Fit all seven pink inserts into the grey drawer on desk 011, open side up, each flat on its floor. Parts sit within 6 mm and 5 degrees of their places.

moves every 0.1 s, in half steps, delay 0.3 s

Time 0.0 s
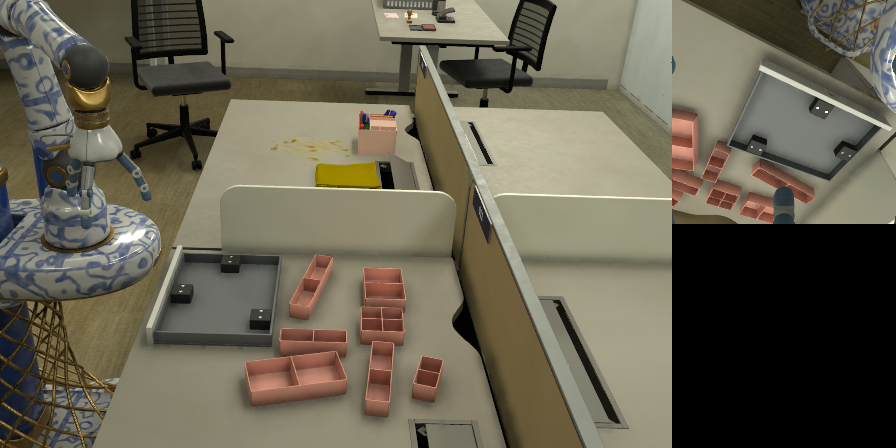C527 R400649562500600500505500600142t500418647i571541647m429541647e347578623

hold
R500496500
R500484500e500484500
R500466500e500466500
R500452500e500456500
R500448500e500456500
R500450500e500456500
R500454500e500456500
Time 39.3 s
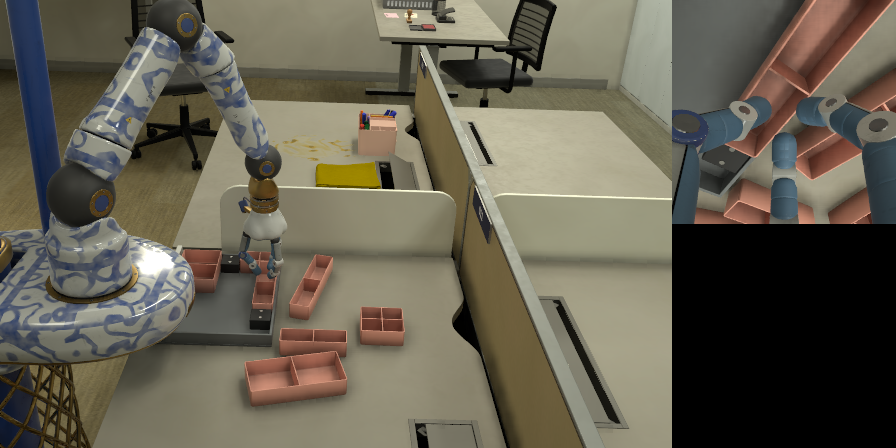C527 R477705599502600502598498519021t500481647i516509647m484509647e437572582

R611500432500428500500e569528449
R611500432500428500500e566532445
R611500432500428498500e564536442
R609502433498428498500
R605508435498428498500
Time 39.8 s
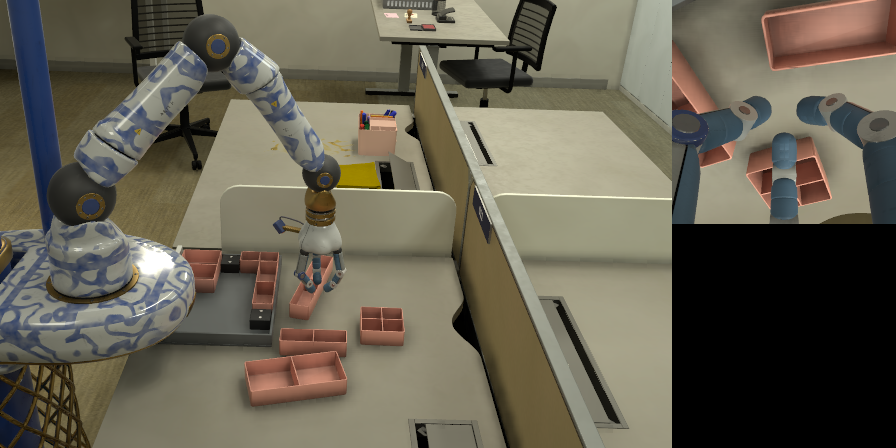C527 R506704582500600502569499573021t500481647i516509647m484509647e455578567

R591518445498434498500
R572526456500440498500
R545528475500456498500
R521526489500472498500
R506516499500486498500
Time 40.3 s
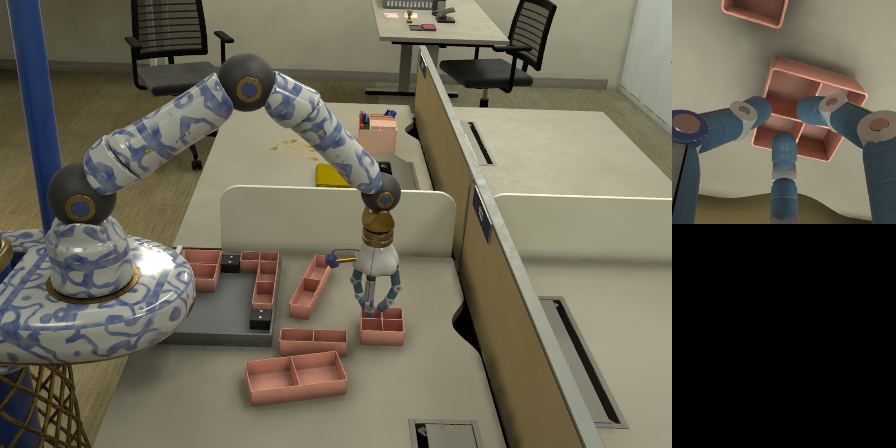C527 R531707567499600500514500599021t500481647i516509647m484509647e470592554

R500506500
hold
hold
hold
hold
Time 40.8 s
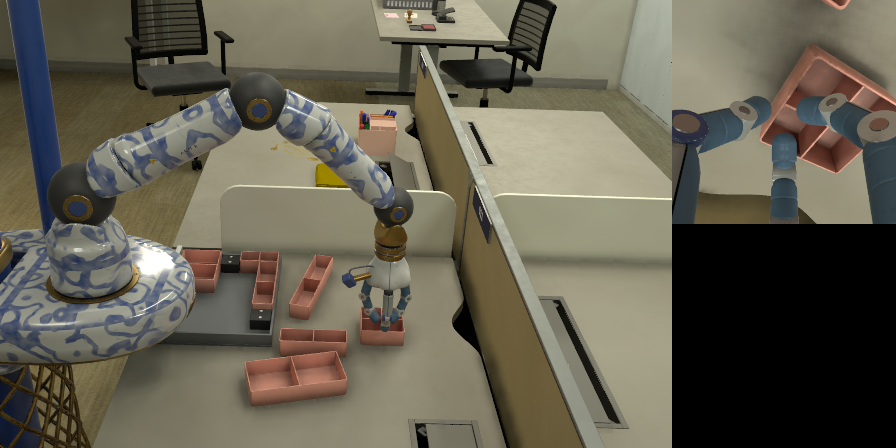C527 R534711565500600500501500600021t500481647i516509647m484509647e473596552

R498510502t500501500i499499500m501499500
R499522504t500503500i498499500m502498500
R498532502t500504499i497498499m503498499
R500536500t500507497i492496496m508496496
R500528500t500501500i499500500m501500500
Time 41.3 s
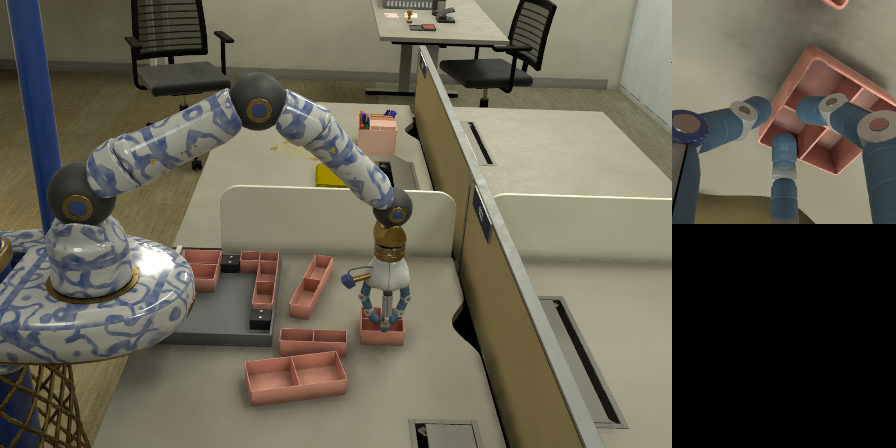C527 R534712565500600500501500600020t500482647i516509647m484509647e473596552

R500514500t500503499i497498499m503498499
Rt500499501i502501502m498501502
Rt500501500i499499500m501499500
Rt500505498i494497497m506497497
Rt500503501i498499501m503499501
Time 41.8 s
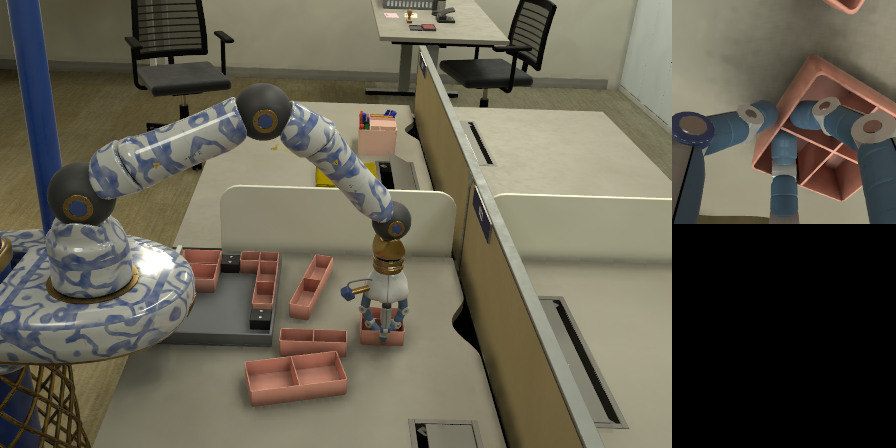C527 R533719566500600500501500600010t500487646i511507645m489506645e475600553

Rt500503501i498499501m502499501
Rt500497501m496502502
Ri497498501
Ri497498500
Ri496497500
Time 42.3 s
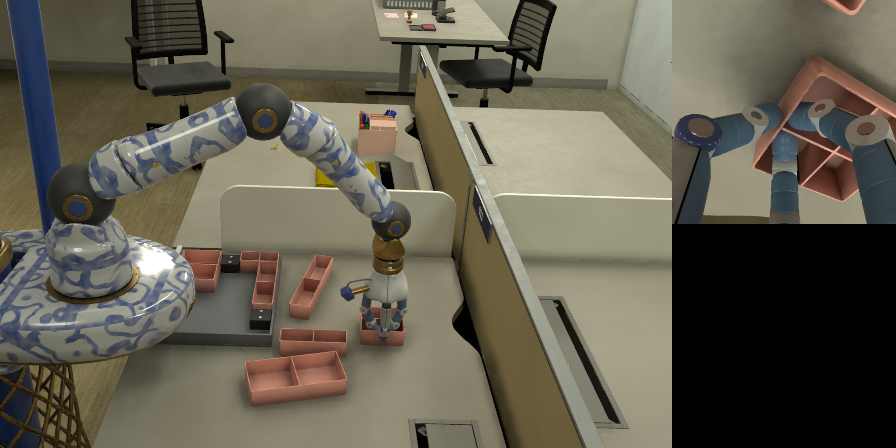C527 R534718566500600500501500600006t500489647i509506646m491506646e475600553

Rt500501500i499499500m501499500
Rt500505498i495497497m506496497
Rt500509496i491494493m511493494
R500498500i491495494
R500488500m508495496
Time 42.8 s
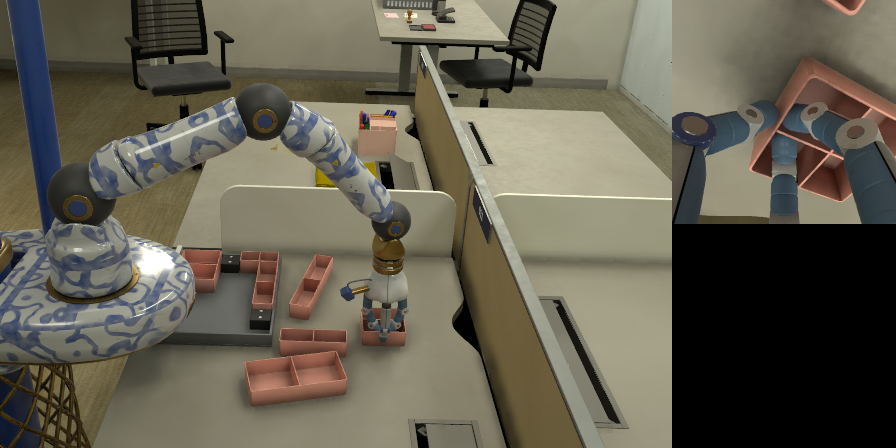C527 R534719566500600500501500600006t500487646i506504646m489506646e475600553

R500474500
R500456500i492495495
R500444500t500507497m509495495
R500442500
R500452500
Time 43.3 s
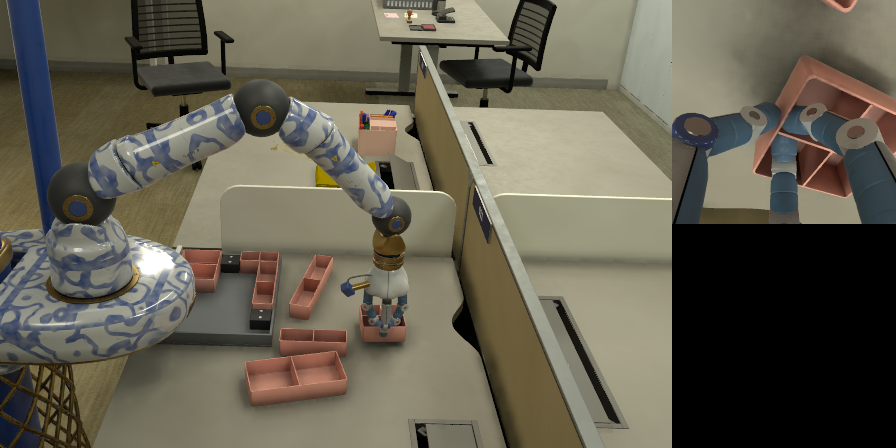C527 R533715566500600500501500600002t500489646i505503645m491505646e474599553

R500472500t500508496i490493493m510494494
Rt500509495i489493492m511493493
hold
hold
B498501500
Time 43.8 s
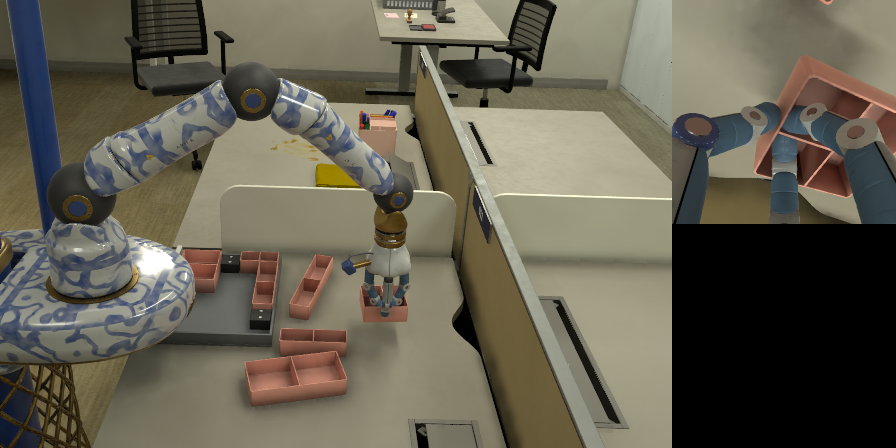C527 R534704566500600500501500600002t500489646i505503645m491505645e470591552

B493504500
B485508500
B477513500
B470517500
B464520500
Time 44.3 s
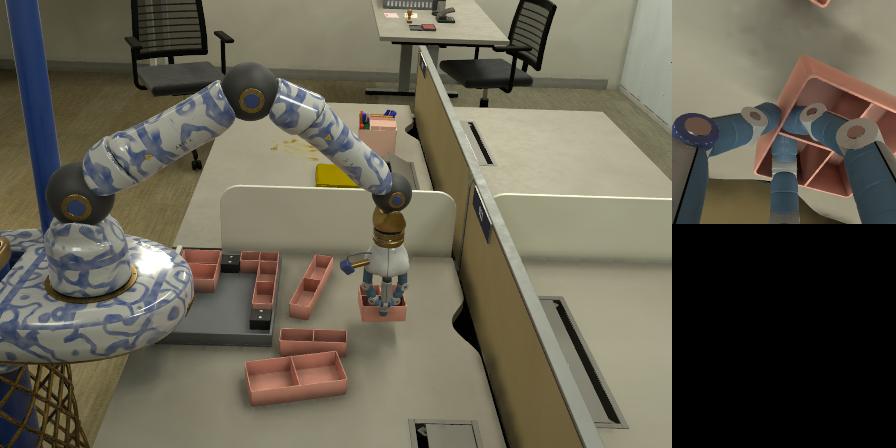C527 R532704567500600500501500600002t500490645i505503645m491505645e469591552

B459522500
B456524499
B454525499
B453526500
B454525500
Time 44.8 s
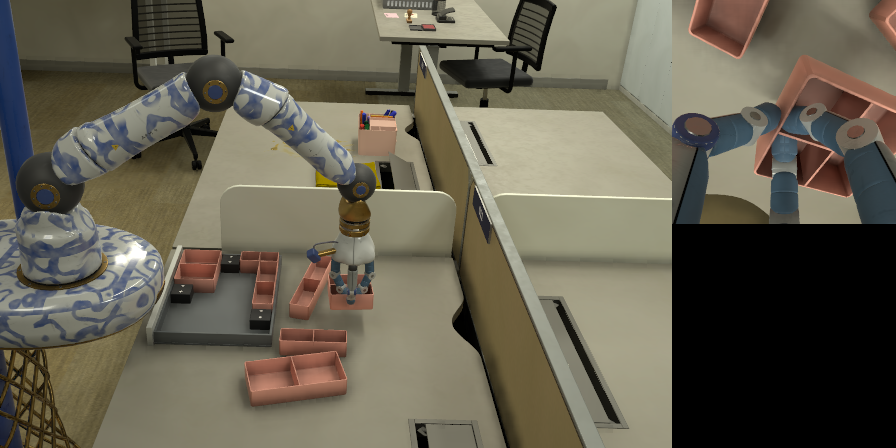C527 R512704578500600500501500600002t500490645i505503645m491505645e449591565

B457524500
B461522500
B466519500
B472515499
B479511499
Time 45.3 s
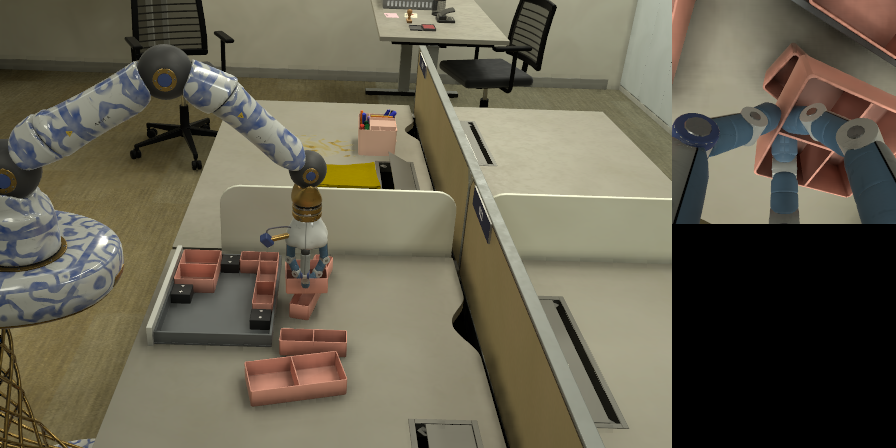C527 R489704592500600500501500600002t500490645i505503645m491505645e426591578

B487507500
hold
hold
hold
hold
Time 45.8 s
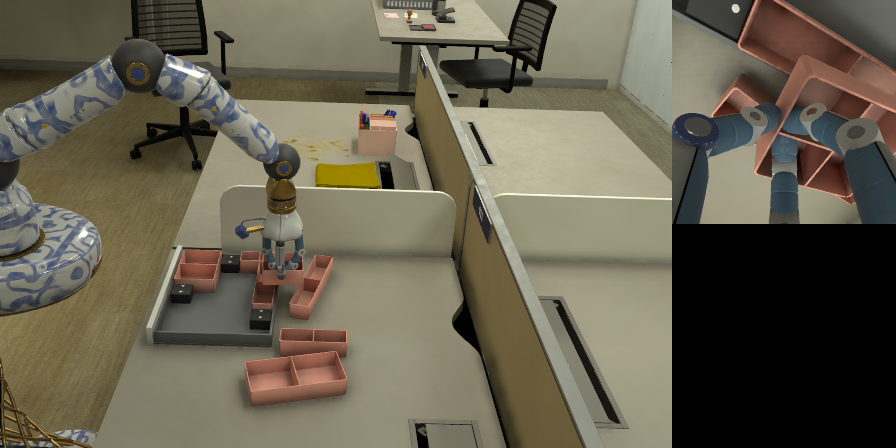C527 R480704598500600500501500600002t500490645i505503645m491505645e417591583

R498496500
R496490501
R488480504502502498500
R465472511503502495500
R438472520503504493500t501509496i490493493m512494493
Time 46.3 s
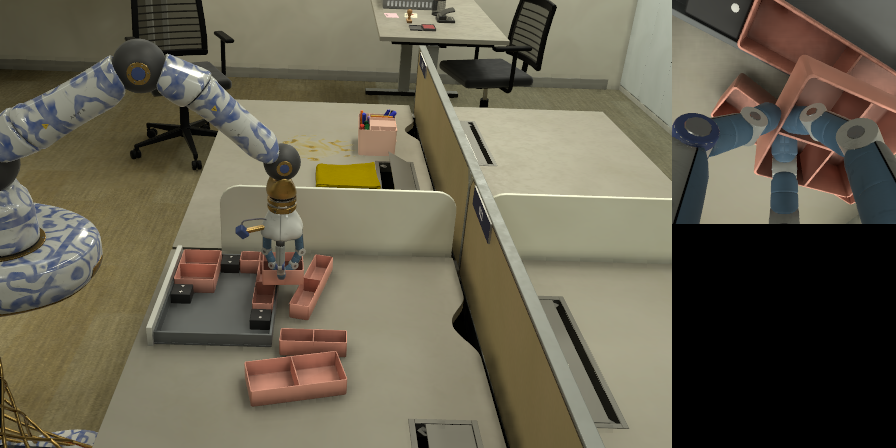C527 R480703597500600500501500600002t500490645i505503645m491505645e417591583

R414482530503504493500
R398496536503504493500
R406514531505506493500
R425528524505504493500
R456532515
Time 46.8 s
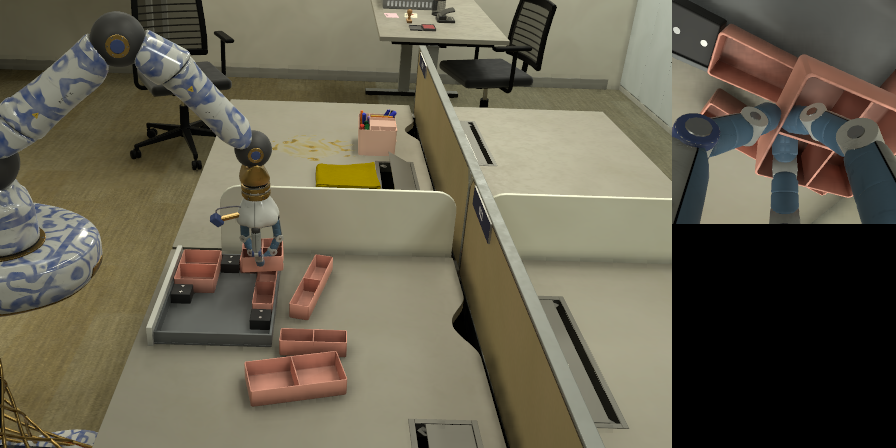C527 R463699603506600503504497600002t500490646i505503645m492506645e405577585

R481526507502502500500
R494516501
hold
R500500500500500500500
hold
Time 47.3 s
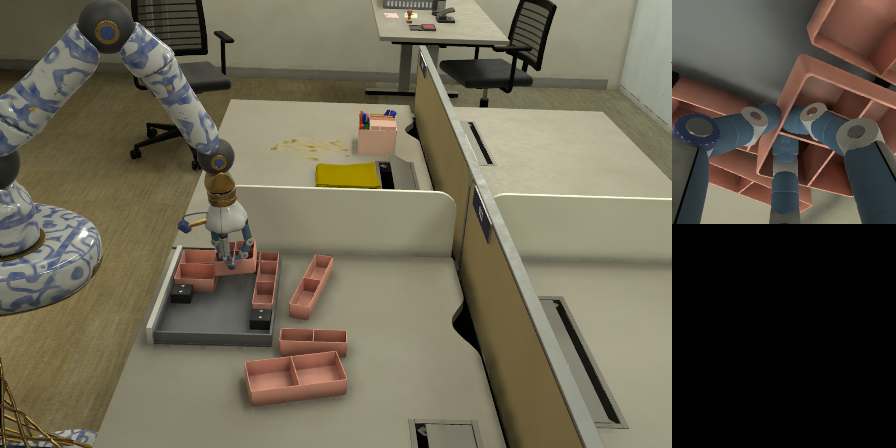C527 R452705607510599505507494600002t500490646i505503645m492506645e403575588

hold
R500500502500504500500
R499502504498508500500
R498506502
R500510500
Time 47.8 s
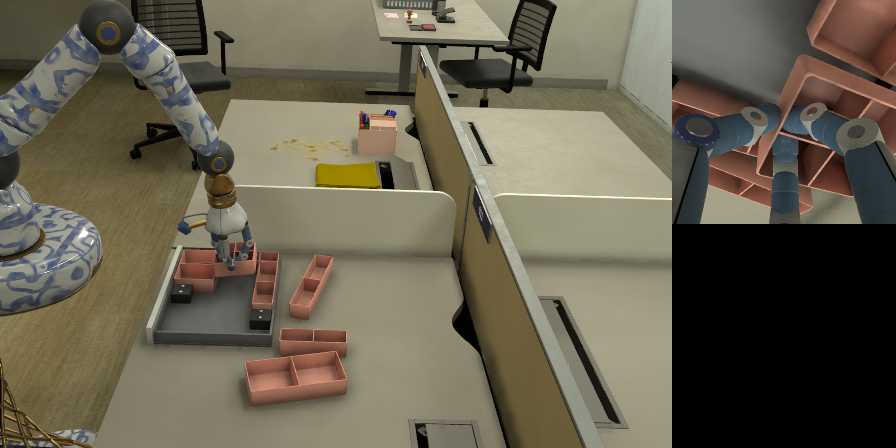C527 R452705607510599505508494599002t500490646i505503645m492506645e403575588

R500512498t501509495m511493493
R500514500
R498516500
R498518500501500504500
R502522502502500512500
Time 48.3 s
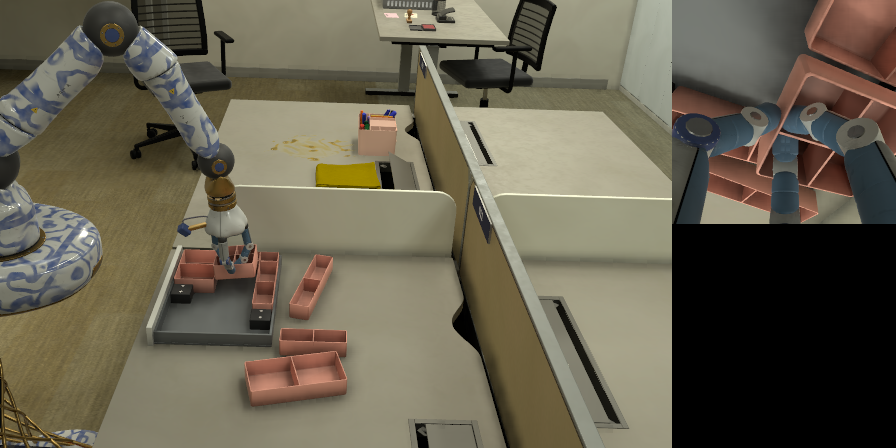C527 R452708607510599504511495599002t500490646i505503645m492506645e404577590

R509526503501500518500
R507530503500500514500t501509495i489493493m510493493
R503530504t501509495
R500520502t501509495
R500512500t501509495
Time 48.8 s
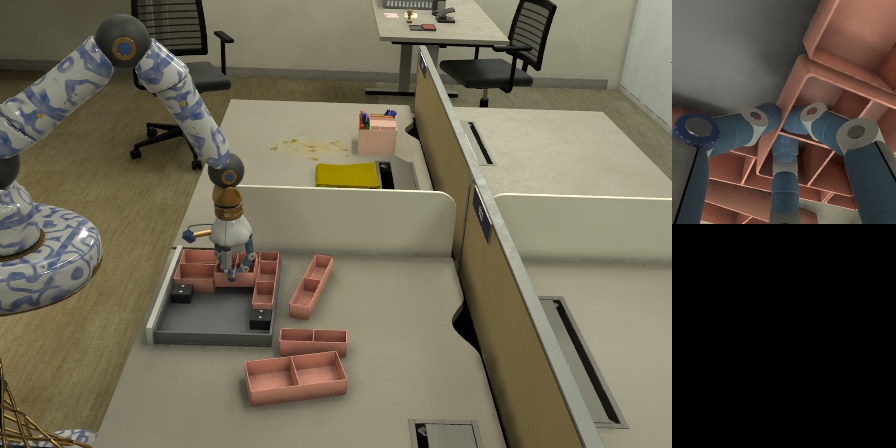C527 R453714608500600504511496599002t500490645i505503645m492506645e410584589

Rt501509495
Rt501509495
Rt501509496m510493494
Rt501509496
Rt501507497i491495495m508495496
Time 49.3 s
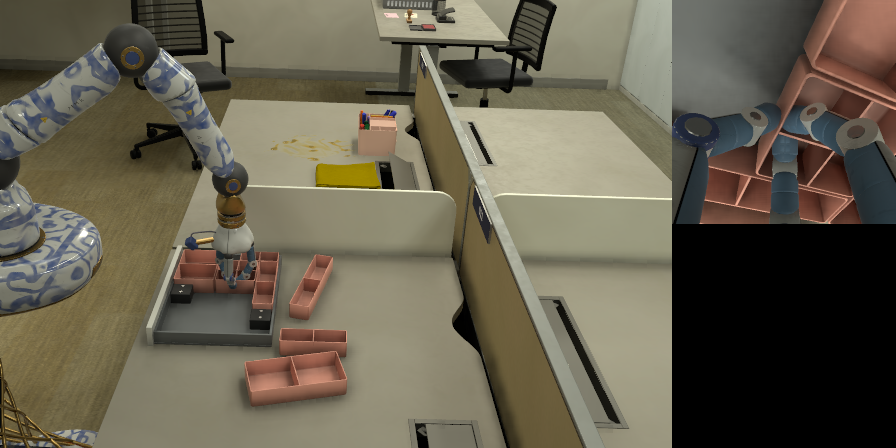C527 R453718608500600504511496599002t500490645i505503645m492506645e412586589

Rt500502499i497498499m503498499
Rt500499500i501500500m500500499
Rt500499500i501500500m499500500
Rt500498499i502501499m498501499
hold
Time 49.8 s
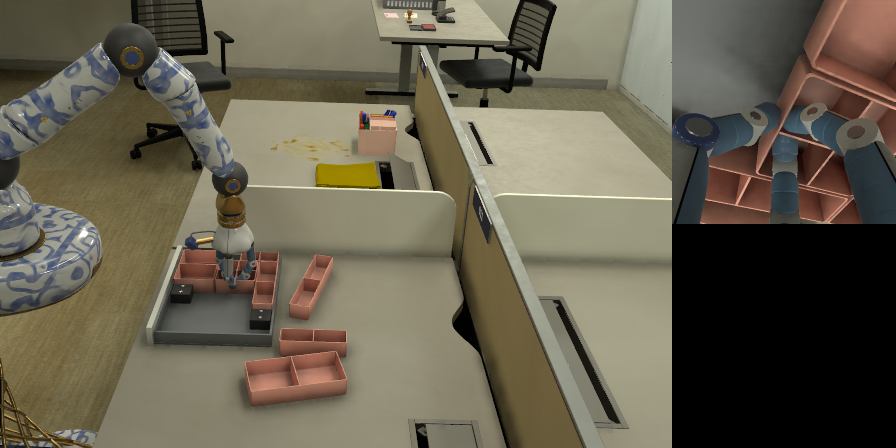C527 R453717608500600504511496599003t500489646i506503646m491506646e412586589

hold
hold
Rt500498500i503502500m498501500
R500494500t500496501i508504501m496502501
R500488500t500496501i508504501m496502501
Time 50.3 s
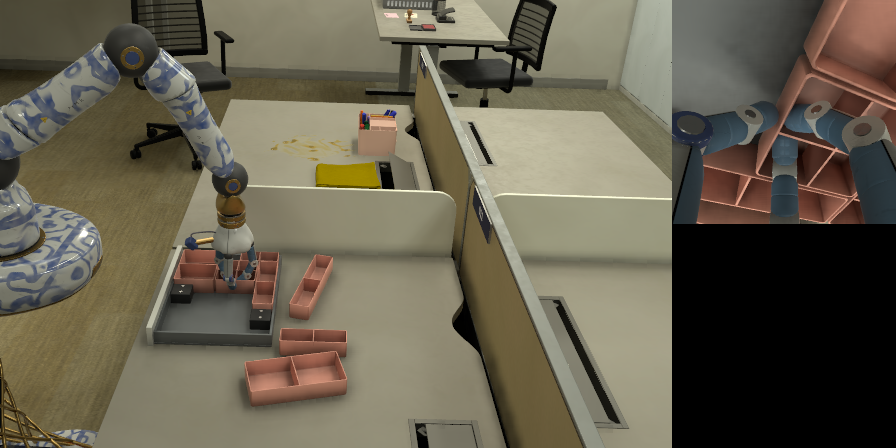C527 R453718608500600504511496599007t500487645i507504645m489507645e412586589

R500476500t500497501i506504501m496502501
R502466498500502500500t500498501i503502501
R505458493500506500500
R512456486500514500500m499500501
R525462478500530500500
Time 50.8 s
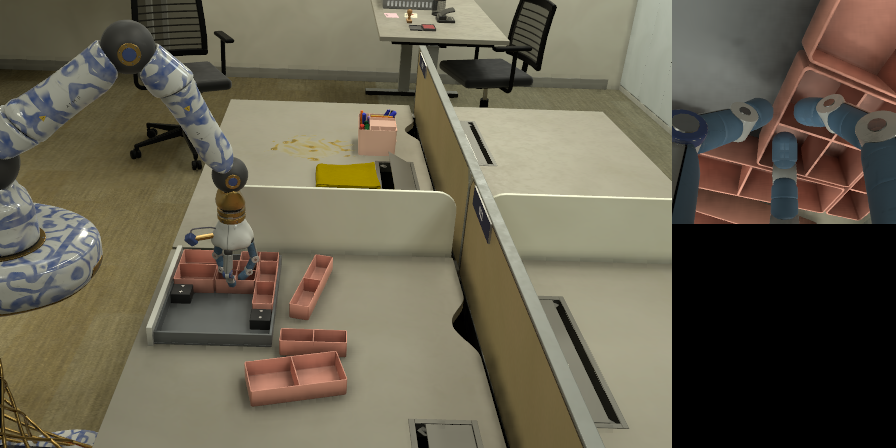C527 R453713608500600504512496599020t500482646i515509646m485509646e410583589

R534472468500548502500
R537482464500562502500e501502504
R539488462500570500500e503506508
R541492461502574500500e507510507
R540496459502576500500e511514504
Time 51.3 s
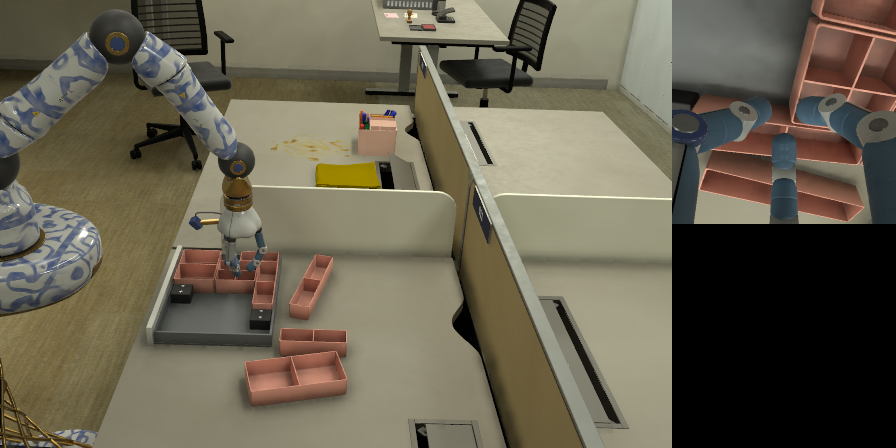C527 R459705603501600504537496593021t500482647i516509647m484510647e407580587

R540498459500576500500
R541500461500574502500
R541498461500574500500
R540500459500574500500
R541498461500574500500
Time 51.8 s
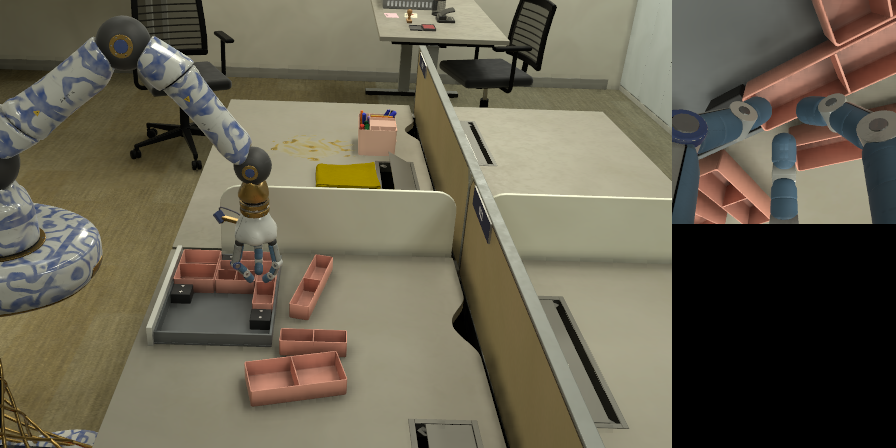C527 R470704591503600504590496543021t500482647i516509647m484509647e410584589

R543500461500576502500
R543500461502576502500
R541500461500574500500
R540500459500574500500
R539502462500574502500
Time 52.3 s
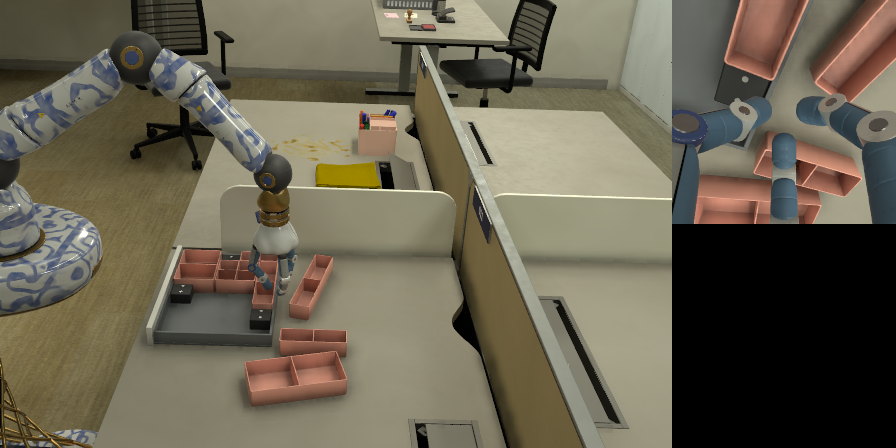C527 R480703582503600502598497482021t500482647i516509647m484509647e414589590

R540504459500576502500
R540508459500576502500
R541512461500574500500
R537516464500574500500
R530520471500570502500
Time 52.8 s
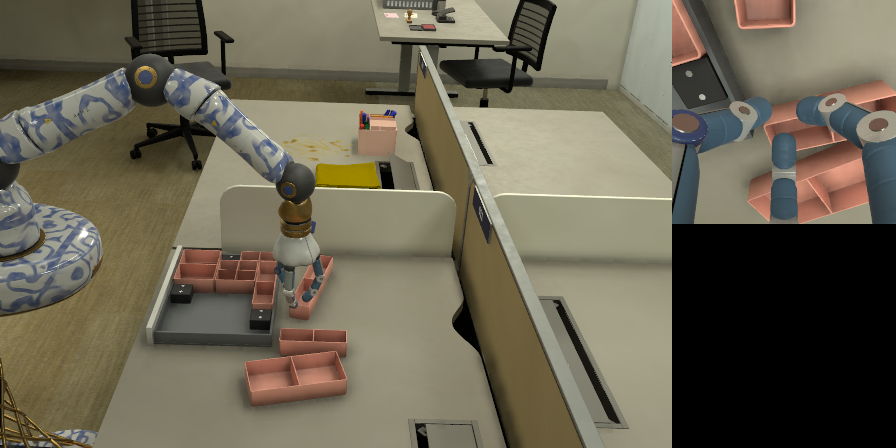C527 R492704570502600500560499420021t500482647i516509647m484509647e422602588

R521524479500564502500
R512520488500546500500
R505514493500530500500
hold
R500502500500504500500
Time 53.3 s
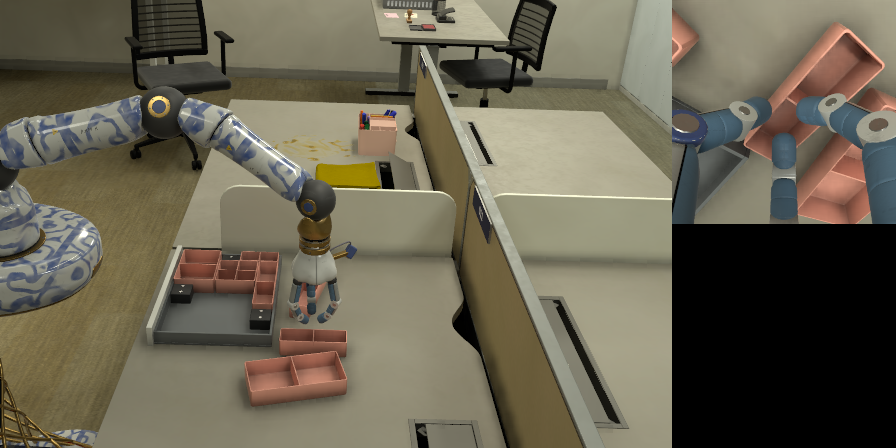C527 R498710564500600500506500400021t500482647i516509647m484509647e427615585

hold
hold
R500512502t500501500i499500500m501499500
R498524502t500504499i495497498m506497498e503516506
R498534500t500502500i498499500m502499500e505522503
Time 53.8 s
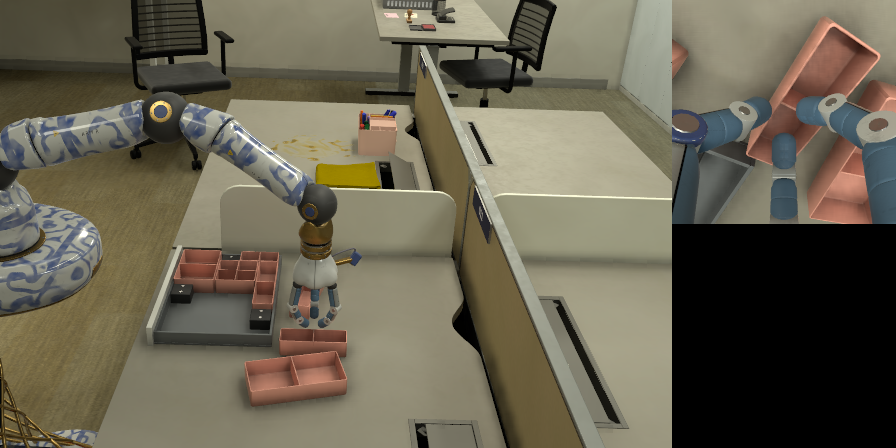C527 R499710563500600500500500400021t500482647i516509647m484509647e427616584

R500536500t500502499i497498498m504498498e504524501
R500528500t500505498i494496497m507496497
R500514500t500499500i501500500m500499500
Rt500503499i497498499m503498499
Rt500505498i493496497m506496497
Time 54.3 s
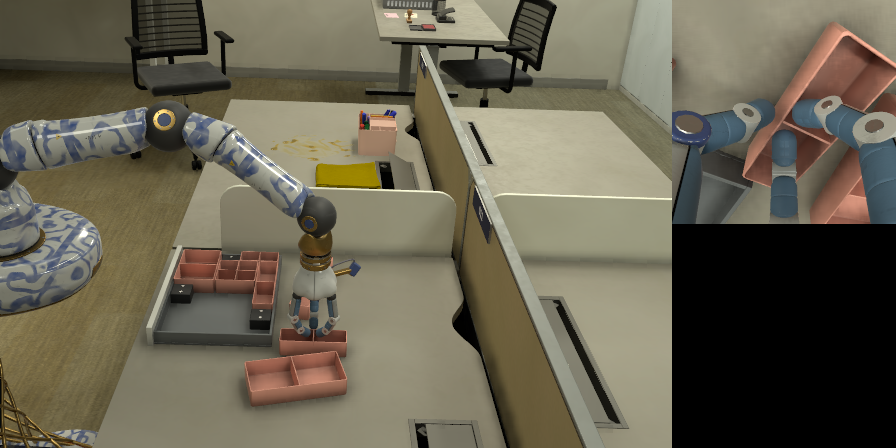C527 R499718564500600500500500400014t500485646i513507645m487507646e428620585

Rt500500501i501501502m499501502
Rt500501502i500500503m500500503
Rt500499501i502501501m499501501
Rt500506498i493496497m507496496
Rt500511495i487492492m514492492
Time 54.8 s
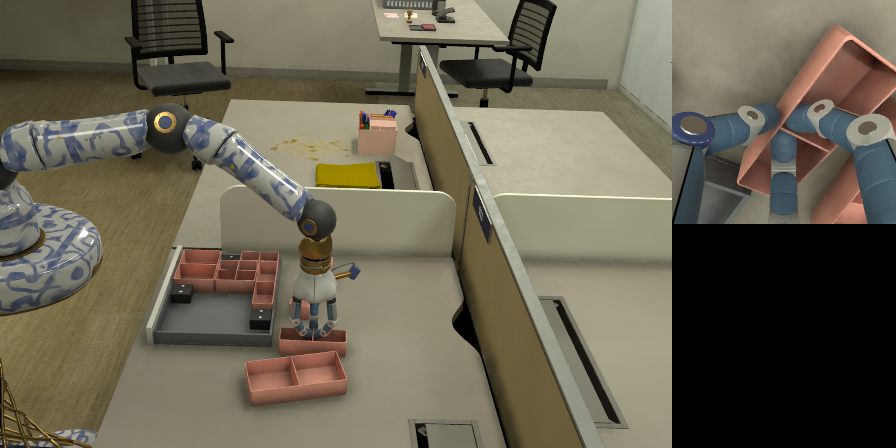C527 R499719564500600500500500400008t500487646i510506646m490505646e428621585

Rt500499501i498499501m500500501
Rt500501500i500499500m501500500
Rt500505497i495497496m505497496
Rt500510494i489494492m511494492
Rt500509495
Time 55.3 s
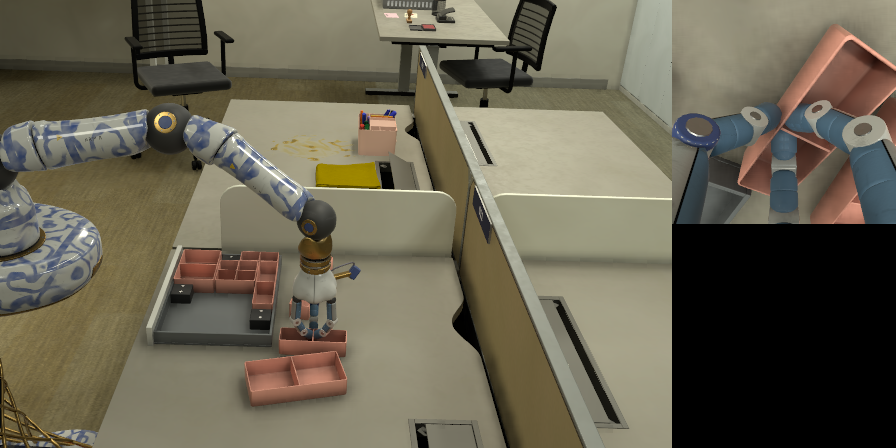C527 R499719564500600500500500400004t500488646i508505646m492504646e428621585

R500498500i490494494m510494494
R500486500
R500472500
R498456500
R500444500
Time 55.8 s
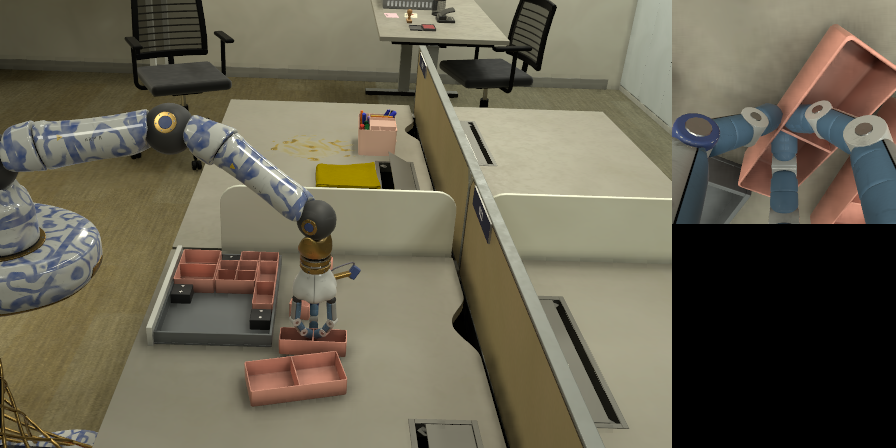C527 R499718564500600500500500400001t500490645i507504644m494504644e428620585

R500444500
R500454500
R498472500
hold
hold
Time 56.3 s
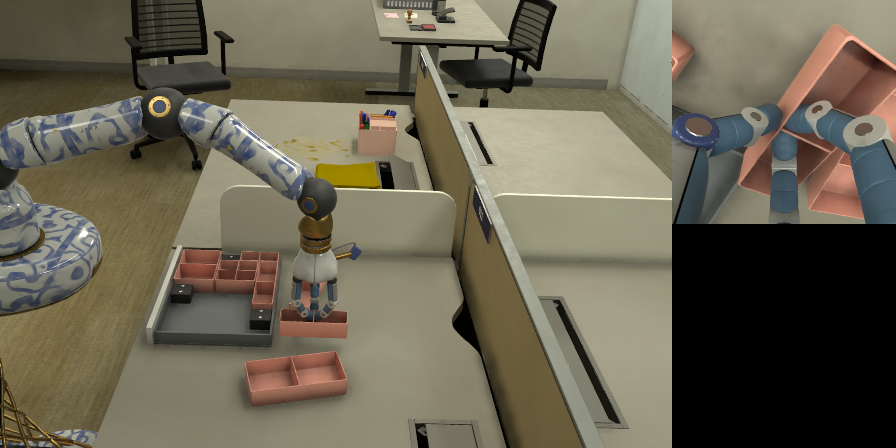C527 R499706564500600500500500400001t500490645i507504644m494504644e426614585

hold
R500494500500492500500
R496490503500480500500
R487484508500460500500
R476482516500444500500
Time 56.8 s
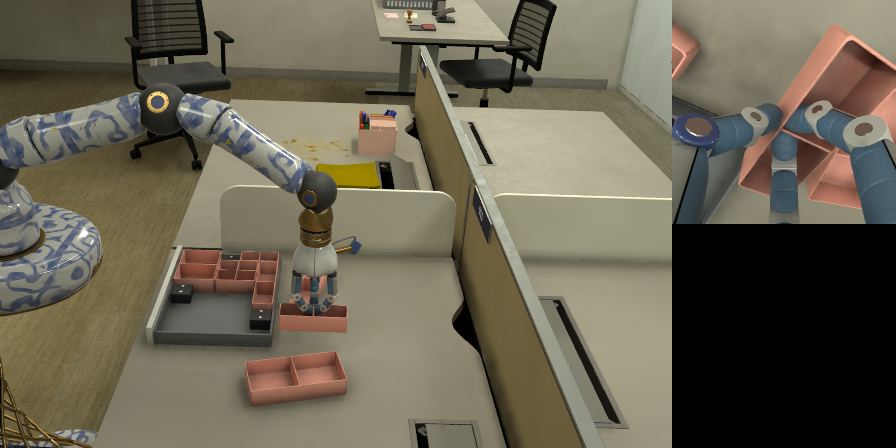C527 R498704564500600500502500400001t500490645i507504644m494504644e426612585

R465482522500432500500
R458486527500426500500
R452490528500422500500
R450494530500422500500e472452514
R452496530500422502500
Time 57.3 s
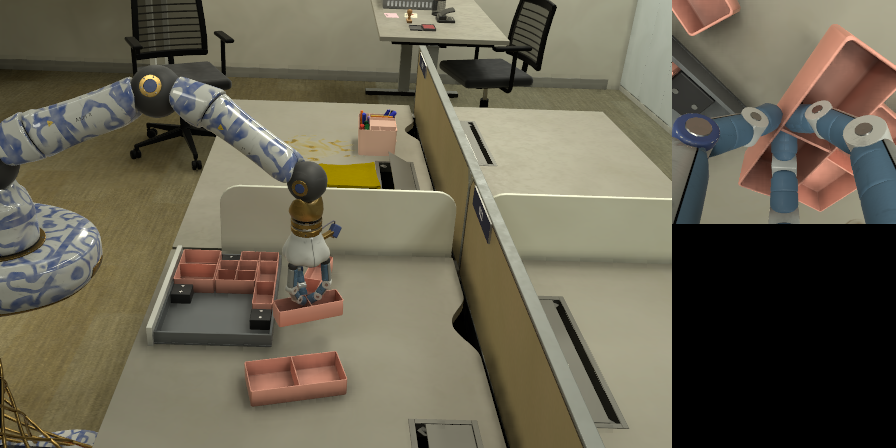C527 R492700568500600500550500414001t500490645i507504644m494504644e421601588

R452496530500422502500
R452498530500422500500
R450498530500424500500
R450500530500424502500
R452500530500422502500
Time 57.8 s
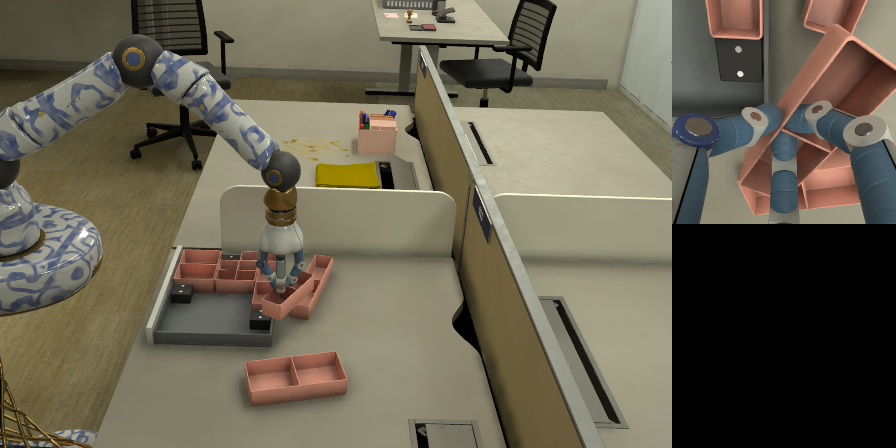C527 R479699576501600500595499468001t500490645i507504644m494504644e414589590

R452500530500422500500
R450500530500422500500
R452500530500424500500
R452500530500424500500
R452504530500424500500
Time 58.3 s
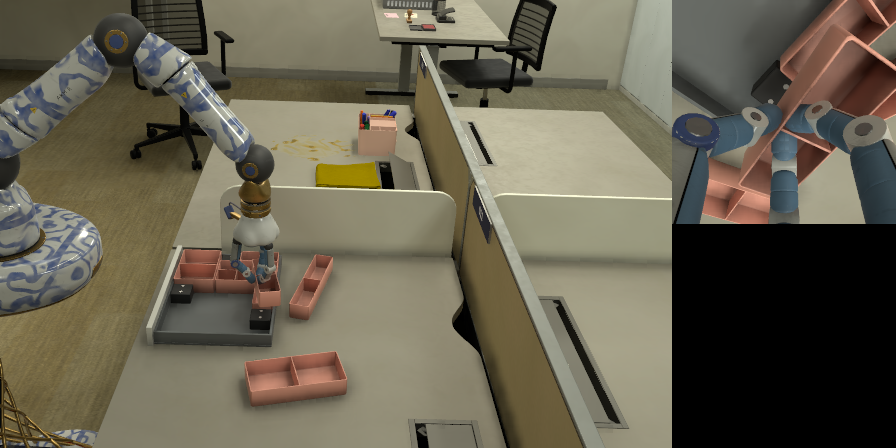C527 R467699583501600500595499530001t500490645i507504644m494504644e408581588

R452506530500422502500
R454510529500422502500
R456516527500424500500
R463520522500428500500e498498500
R474524516500436500500
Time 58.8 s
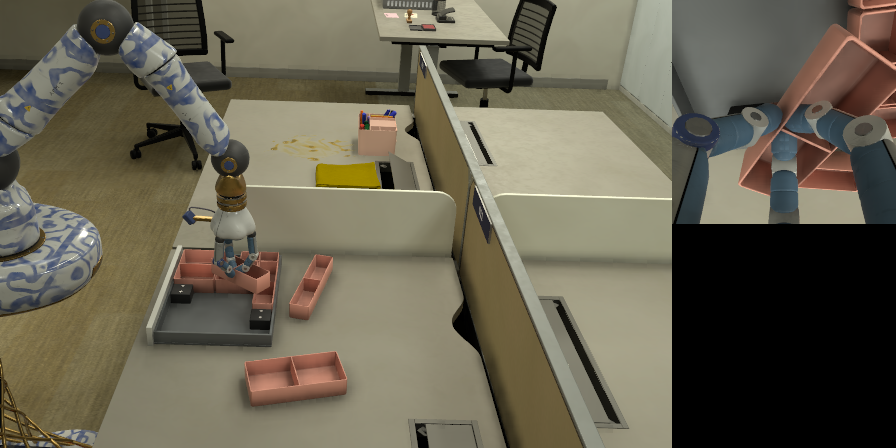C527 R453701592500600501547499588001t500490645i507504644m494504644e403574585

R485520510500452500500
R494514503500470500500
R500506500500486500500
hold
hold
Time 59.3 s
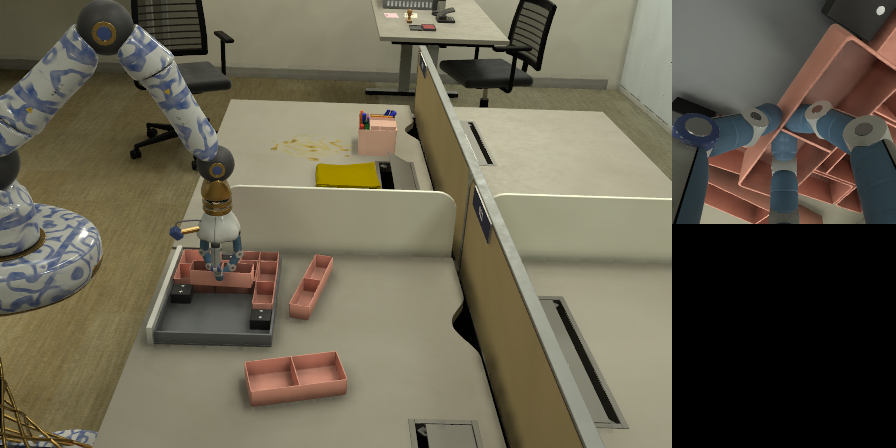C527 R447706596500600501499499600001t500490645i507504644m494504644e403575584

hold
R500502502502502500500m509493494
R500504502
R500506502
R500508500502500500500
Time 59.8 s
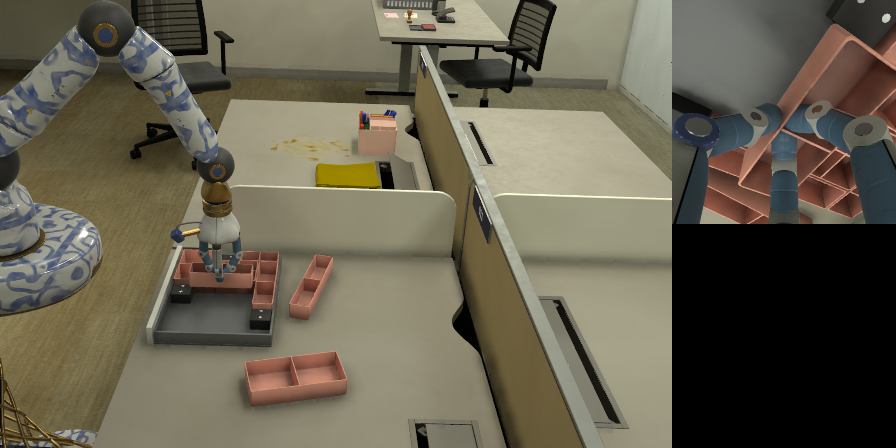C527 R448706596500600501497499600001t500490645i507504644m493504644e404575583

R500510500
R500512500
R502512502
R502512502
R502512502
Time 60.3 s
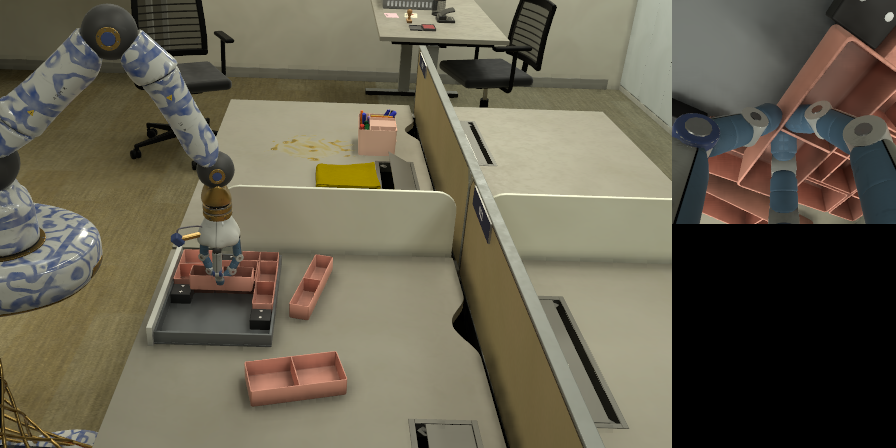C527 R448709596500600502498498600001t500490645i507504644m493504644e406577583

R502514502
R500518502
R498520500
R498522500
R498522500
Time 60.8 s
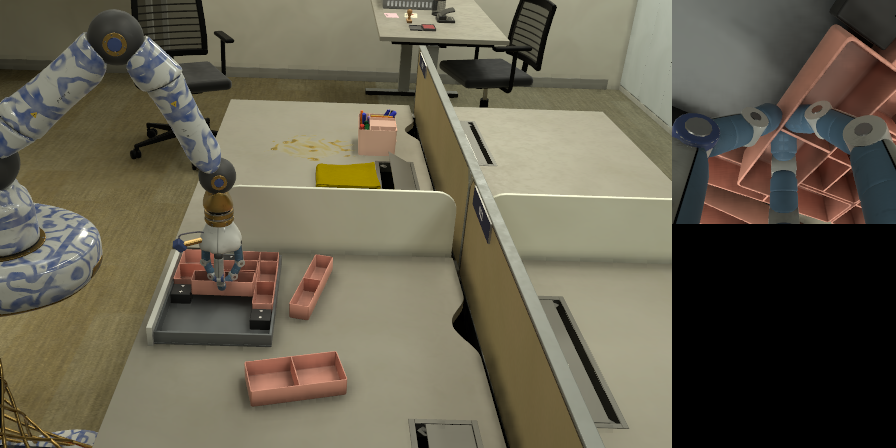C527 R448713597500600502498498600001t500490645i507504644m493504644e408580584

R500516502
R500510500
R500504500
hold
hold
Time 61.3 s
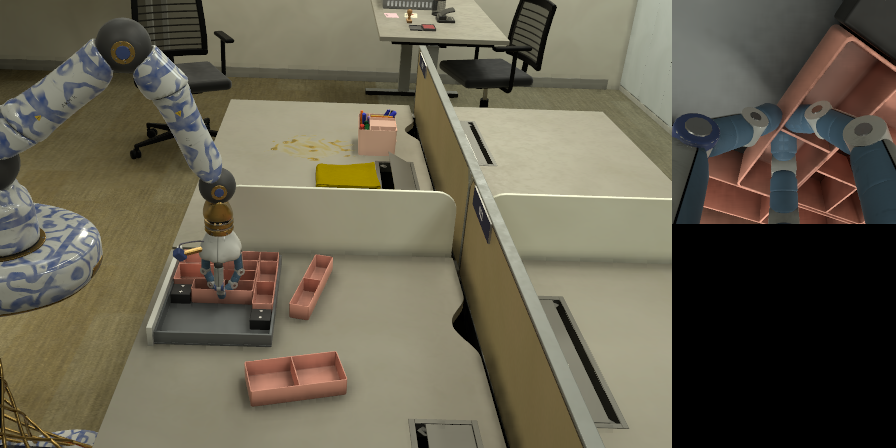C527 R448717597500600502498498600001t500490645i507504644m493504644e410582584

Rt500504498i495497497m505497497
Rt500501500i499500500m501500500
Rt500499500i501500500m499500500
Rt500498500i501501500m498501500
Ri502501500
